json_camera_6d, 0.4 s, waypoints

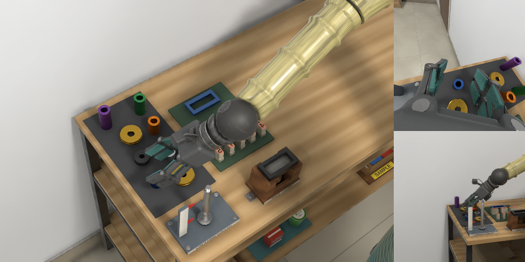R -87 80 1288, -74 44 51, -9 -81 57, 62. Camera 1197, 4 -58 -82
{"arm": {"position": [-0.087, 0.080, 1.288], "rotation": [-0.672, -0.377, -0.637, -0.088, -0.814, 0.574], "gripper": 0.062}}

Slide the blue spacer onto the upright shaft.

{"arm": {"position": [-0.093, 0.080, 1.306], "rotation": [-0.665, -0.363, -0.653, -0.121, -0.810, 0.574], "gripper": 0.059}}
